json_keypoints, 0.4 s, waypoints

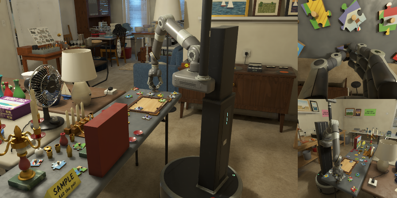R 610 -249 42, 0 0 -100, 95 32 0, 9, tips 0 -16 175, 30 13 178, 0 16 178, -30 13 178. Base. Camera -743 1473 722, 60 -72 -34, -77 -63 -2
{"arm": {"points": [610.6, -249.0, 162.4, 596.8, -253.2, 42.4, 623.9, -244.1, 42.4], "thumb": [0.0, -16.1, 175.1], "index": [30.3, 13.1, 177.6], "middle": [0.0, 15.7, 178.0], "ring": [-30.3, 13.2, 177.7]}, "base": [0.0, 0.0, 0.000]}

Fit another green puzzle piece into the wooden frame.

{"arm": {"points": [594.6, -211.4, 196.4, 585.7, -214.5, 76.4, 604.7, -208.2, 76.5], "thumb": [0.0, -14.0, 174.5], "index": [30.3, 12.9, 177.7], "middle": [0.0, 12.8, 177.1], "ring": [-30.3, 13.1, 177.8]}}
